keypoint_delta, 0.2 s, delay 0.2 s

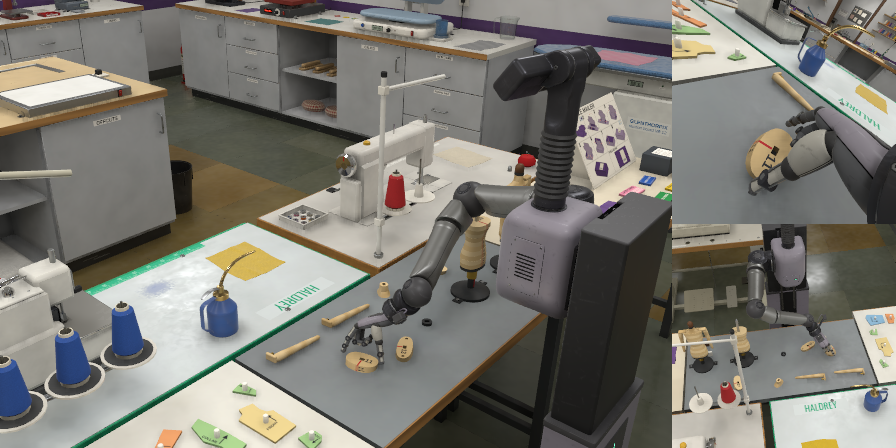R 63 1009 1388, -20 91 -37, -89 0 46, 60, tips 13 -11 103, 13 89 104, 5 36 62, -9 34 56. Base. Camera 1795, 0 43 90, 100 0 0

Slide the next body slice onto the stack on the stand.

R501514500479499511520499490t500514502i500485503m500500499r500500499 B500500500
